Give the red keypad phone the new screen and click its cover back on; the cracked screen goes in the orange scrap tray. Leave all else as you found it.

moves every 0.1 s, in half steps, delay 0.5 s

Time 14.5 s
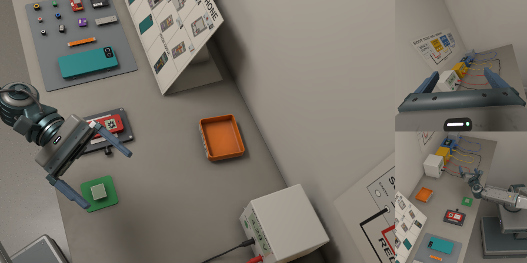C561 R478674317579507439442537428110e347654334

hold
B495500500
B482500500
B465500500
B454500500
B455500500
B466500500
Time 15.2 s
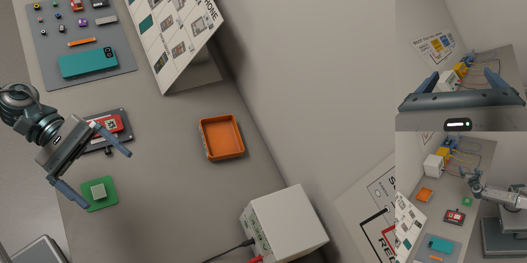C561 R478674317579507439442537428110e347654334

hold
hold
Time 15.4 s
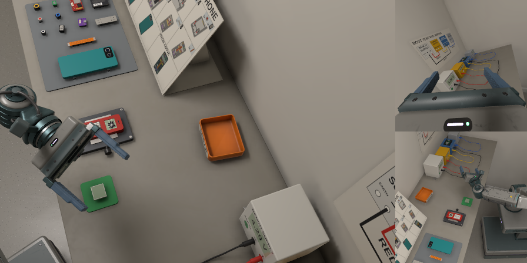C561 R475675315579507439441537428110e345654332

hold
hold
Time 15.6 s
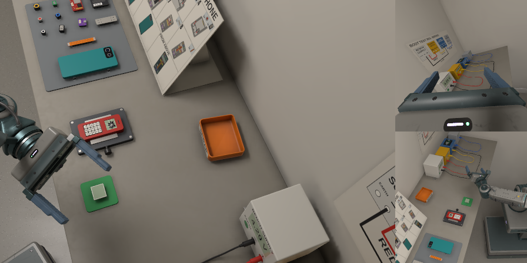C561 R465674307579507439442537428110e334654323

hold
hold
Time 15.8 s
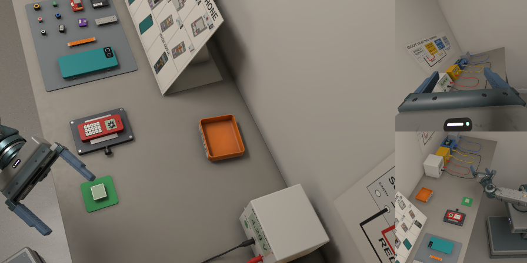C561 R462674304579507440442537428110e332654321

hold
hold
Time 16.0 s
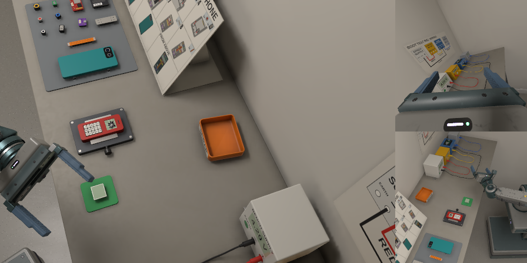C561 R463675305579507440442537428110e331654321

R501506506499498502500
R499514514499494504500
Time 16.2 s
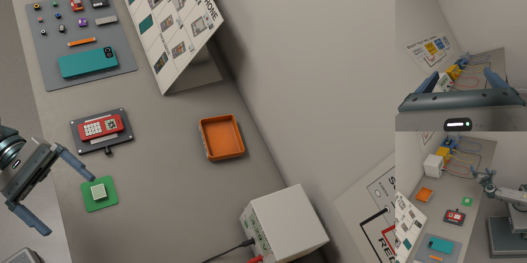C561 R462674305579507439442537428110e331654321

R498526529497486508500
R497536543496480512500
R496544558493474515500
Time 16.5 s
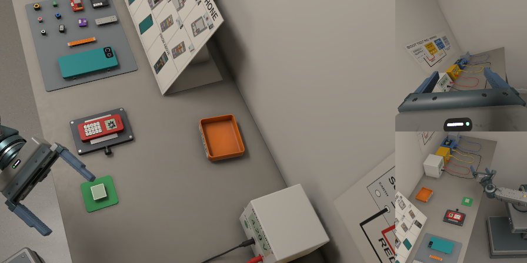C561 R462674305579507439442537428110e331654321

R496548568492470517460
R495548572491468518460
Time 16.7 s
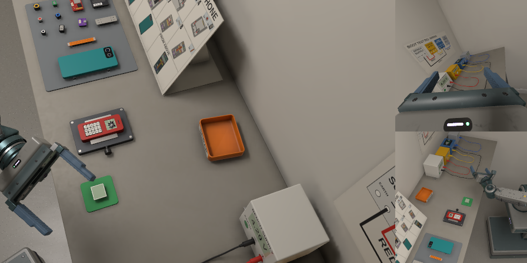C561 R462676306580508441442536427110e331654321

R495548575492468519467
R495548575491468521500
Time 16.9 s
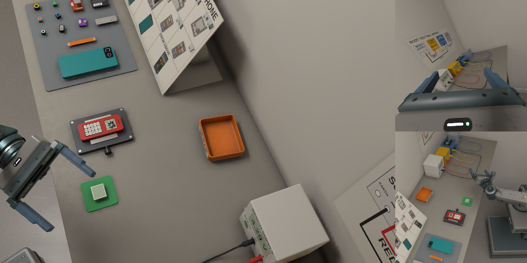C561 R462678309583509445445534423110e331654320

R495548575492466519500
R495548575492466519500
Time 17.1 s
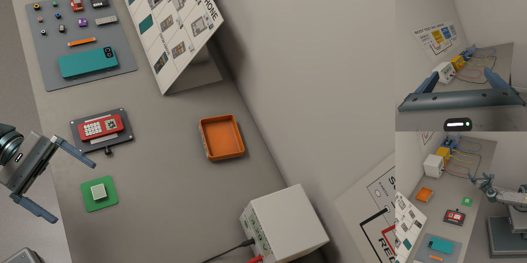C561 R462683315587512452451529418110e329653318

R495548575492468519500
R497548576491468521500
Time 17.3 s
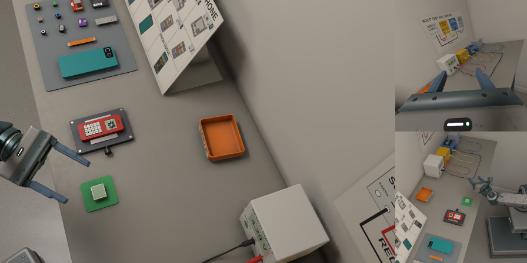C561 R461688323591516462459523412066e329652317

R495548575491466521500
R495548575492466519500
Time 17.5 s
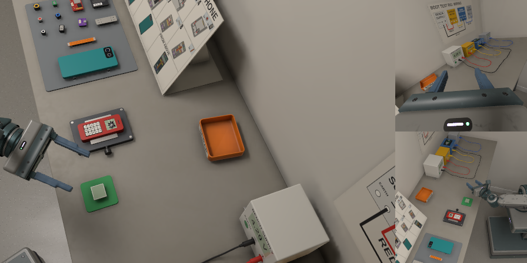C561 R461692330593522471467518407066e329650315

R494548576492466519500
R495550575491468521500
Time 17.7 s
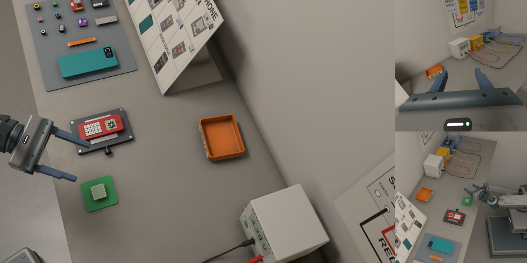C561 R460697338594527482477514404066e330649313

R495550575491468521500
R495548575492468519500
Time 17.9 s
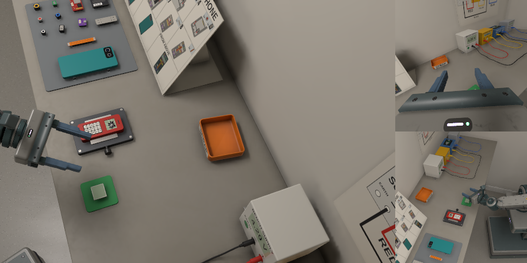C561 R460702345594534491487509401066e333646313

R494548573492468519500
R492546565494470518500
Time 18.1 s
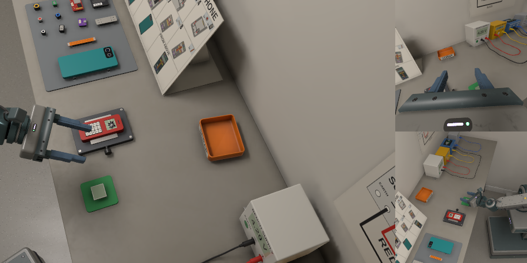C561 R459708355591541503501505400066e338644313

R495544555496476515500
R496534538497482510500
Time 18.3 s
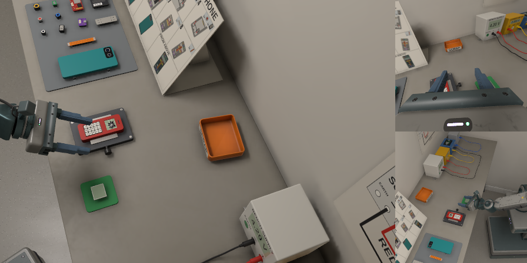C561 R458712361588546509509503400066e340643313

R497522523497488508500
R498510509
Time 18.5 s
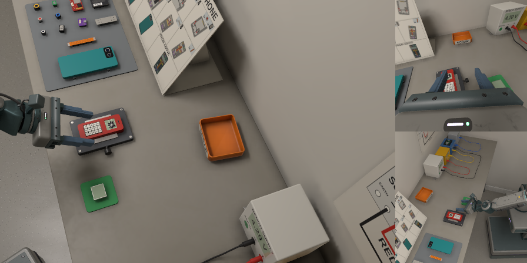C561 R458717368584552517520501402066e346641314

hold
hold
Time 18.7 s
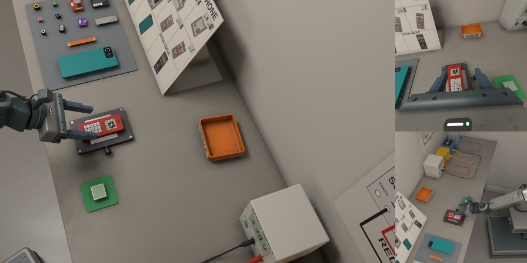C561 R457722376577558526531500405066e353640316

hold
hold
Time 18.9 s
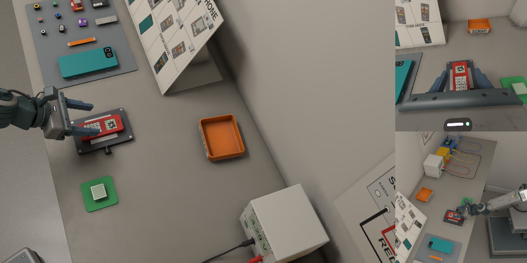C561 R457725379575560528535500407066e356640317

hold
R503504500
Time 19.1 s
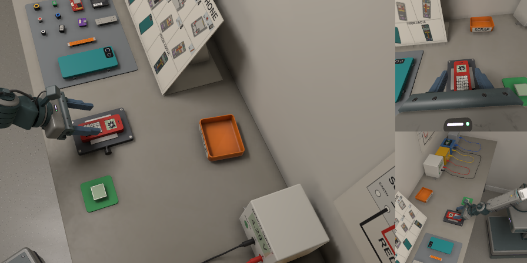C561 R457725379574561529536500407066e356640317

R506508502500500500494
R510518503
R512524504503500500500
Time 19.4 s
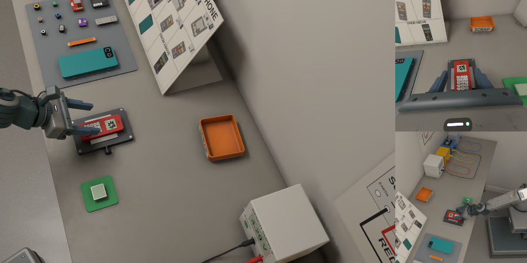C561 R457725379574561529536500407066e356640317

R515530504
R514530505
R512530501
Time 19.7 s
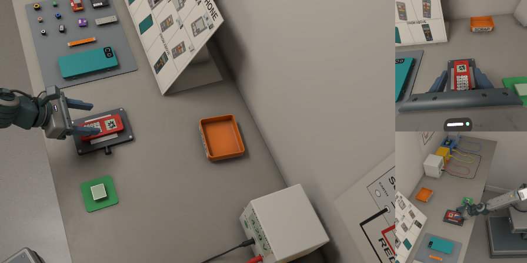C561 R457726379574561529536500407066e356640317

R507528501
R504522501
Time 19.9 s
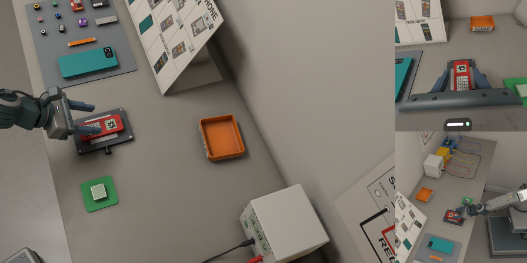C561 R458728379574561529536500407060e355643321

R502514501
hold
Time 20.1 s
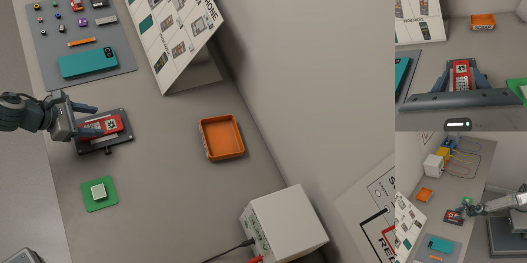C561 R459730380574560529536501407060e354646323

hold
hold
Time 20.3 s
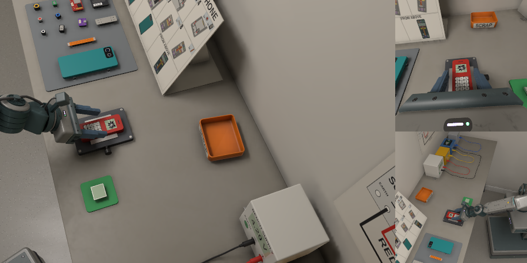C561 R460733380574560529536501407060e353649327

R500500500500500500478
hold
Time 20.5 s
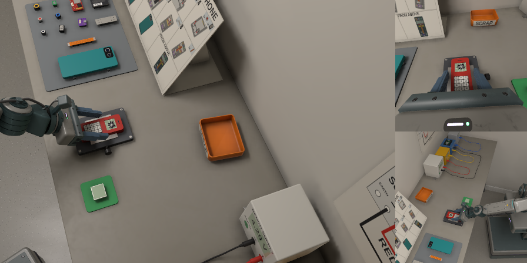C561 R461736380574560529536501407060e352652330

hold
hold
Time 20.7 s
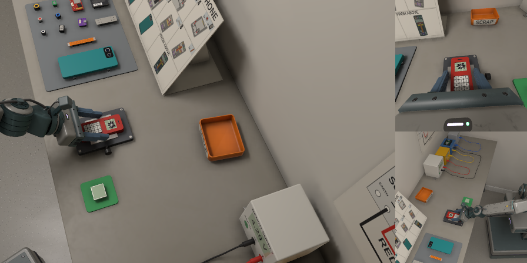C561 R461737380574560529536501407060e351653330

hold
hold
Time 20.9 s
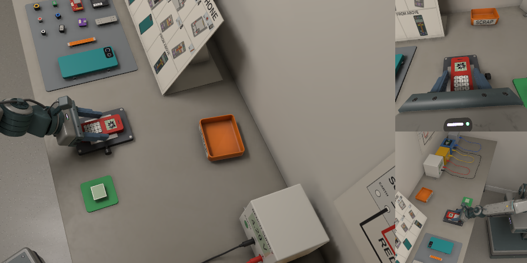C561 R461736380574560529536501407060e351653330

R501496498
R501490498
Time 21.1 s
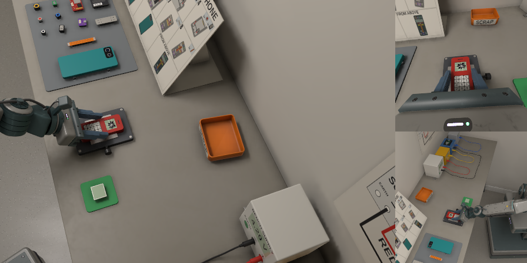C561 R461736380574560529536501407049e351653330

R501486498
R501480498
R500484500
R499486502
R500486500
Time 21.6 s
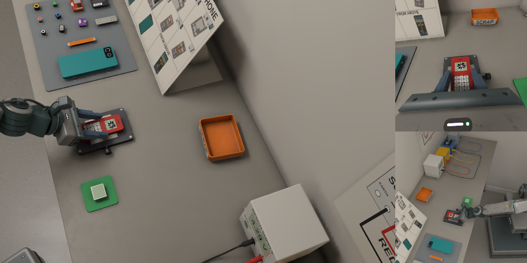C561 R461736380574561529536501407049e351653330

R500488500
R500490500
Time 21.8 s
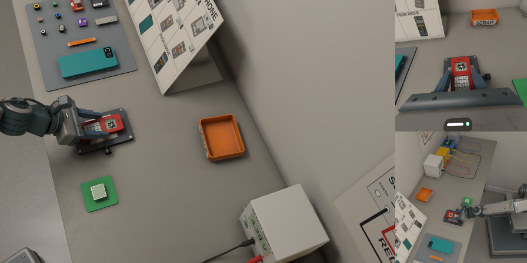C561 R461735380574560529536501407050e352652329

R500492500
hold
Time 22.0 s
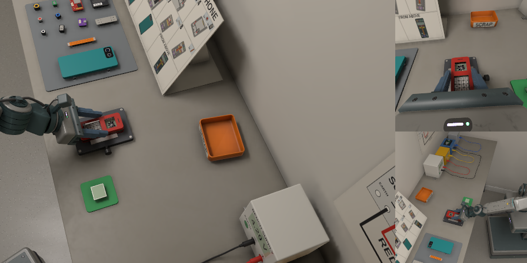C561 R461734380574560529536501407049e353650328

hold
hold
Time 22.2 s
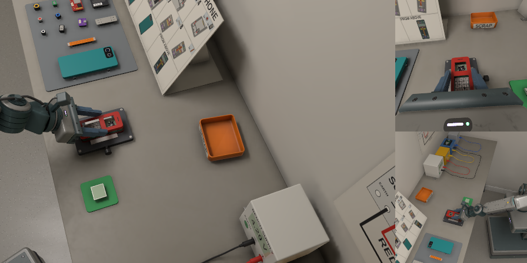C561 R461732380574560529536501407049e354648326

R512500491
R527500478
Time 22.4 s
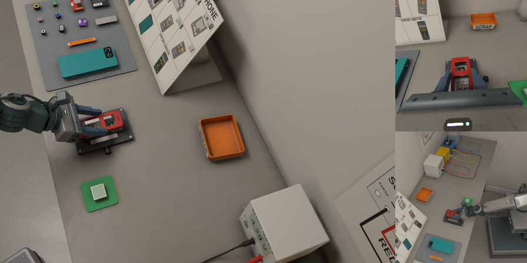C561 R461731380574560529536501407049e355646325

R551500461
R568500449501500498500
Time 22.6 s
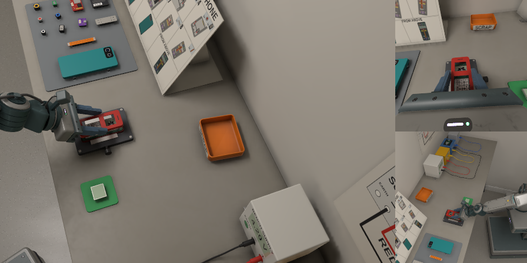C561 R461731380574560529536501407049e355646325

R578500442
R579500440e533530536
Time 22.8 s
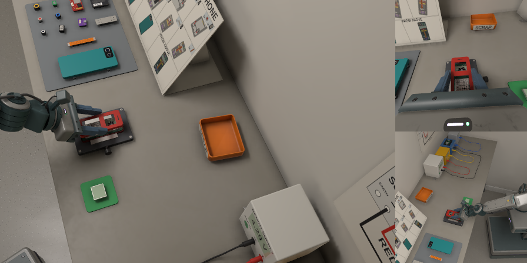C561 R461731380574560529536501407049e355646325

R581506439e546528536
R578516442
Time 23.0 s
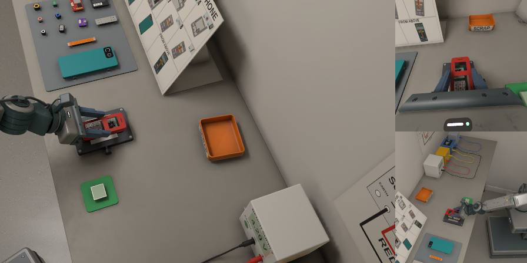C561 R466731377574560529536501407049e356648326

R561532454
R542542469
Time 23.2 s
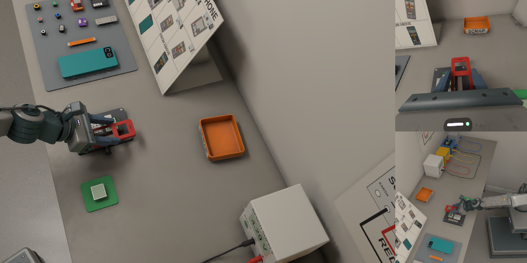C561 R474731371574560530536501407049e357652331

R521538483501500498500
R506528495
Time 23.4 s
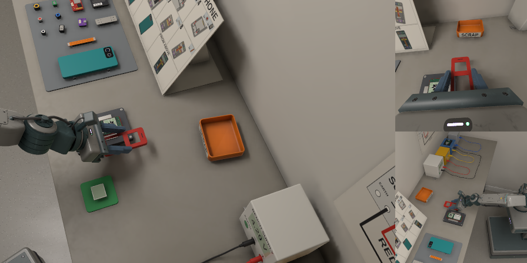C561 R482731365574560530536501407049e362654334

R500516497
R500510500500500500514
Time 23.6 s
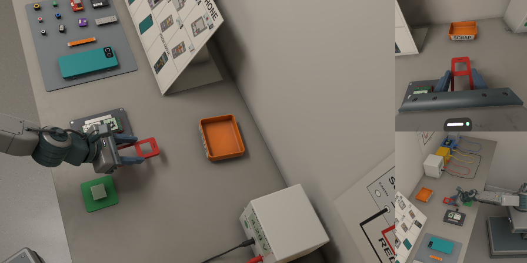C561 R488733361574560530536501407049e364656336

R500506500
hold
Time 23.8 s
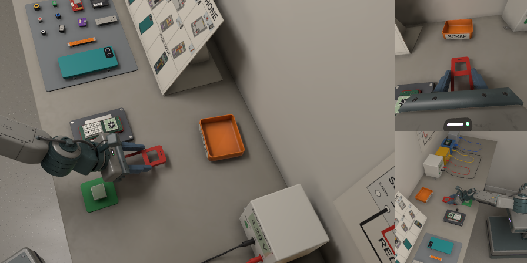C561 R491737358575560530536501407049e368662341

hold
hold
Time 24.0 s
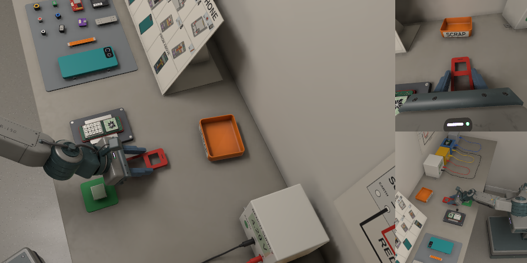C561 R491740358575559530536501407049e368667344

hold
R499490502
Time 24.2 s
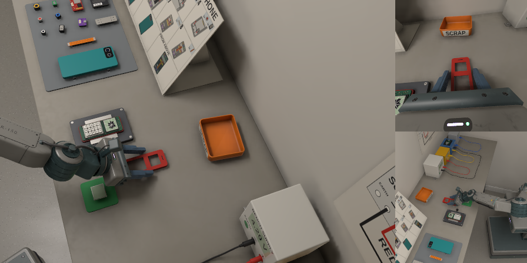C561 R491741358575559530536501407063e368668345

R495480504
R483464515
R469456529500500503484
R453460547
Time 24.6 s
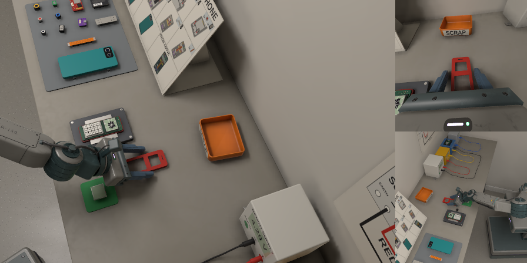C561 R491741358575559530536501407063e368668345

R440474557499500504500
R428490570
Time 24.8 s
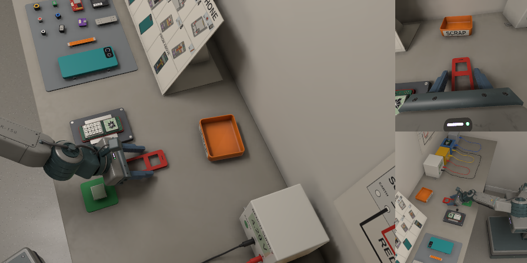C561 R491740358575559530536501407063e368667344

R425498571498498503500
R432504564
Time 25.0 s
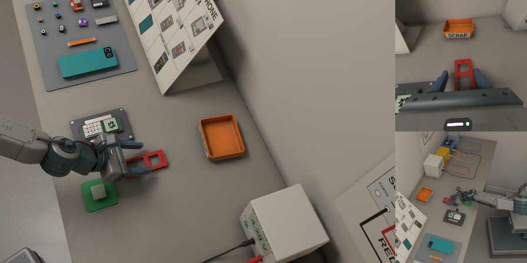C561 R488735361574560530536501407059e366660339

R444504555
R461504538
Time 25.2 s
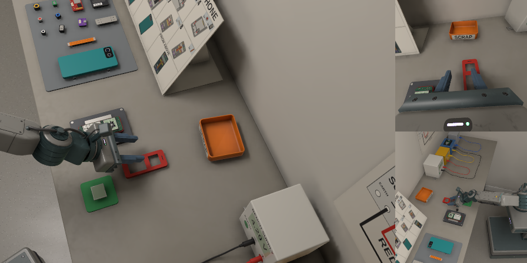C561 R482732366574561530536502407047e364654334

R473502525
R489500511500500503500
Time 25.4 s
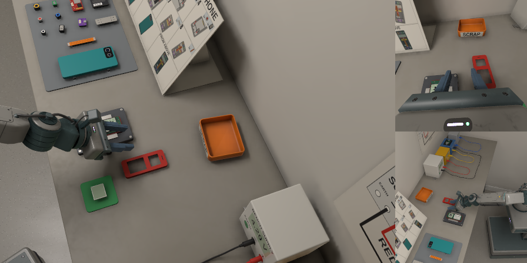C561 R477731371573561530536502407047e363651331

R498500503
hold
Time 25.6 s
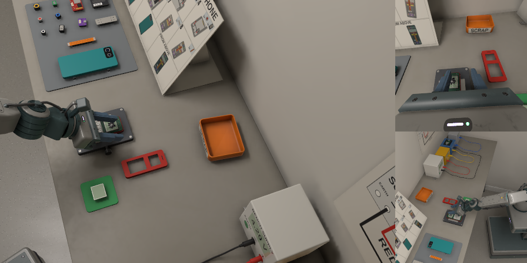C561 R469732379573562530537501407047e362647327

hold
hold
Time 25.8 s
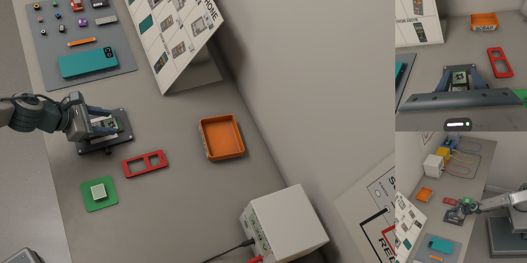C561 R466732382573562530537501407047e362646326

hold
hold
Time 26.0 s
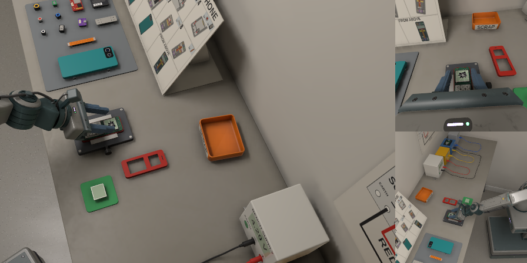C561 R465732383572562530537502407047e362645325

R500504500
R503508500498500499497
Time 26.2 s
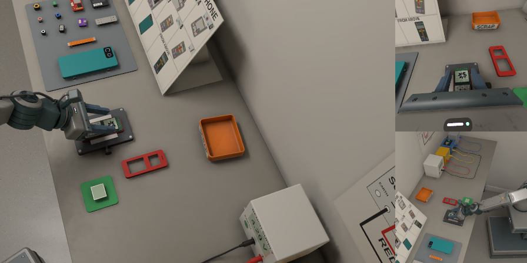C561 R466732382572563530537502407047e363645325

R504514501
R507516501
R507514501
R504510501
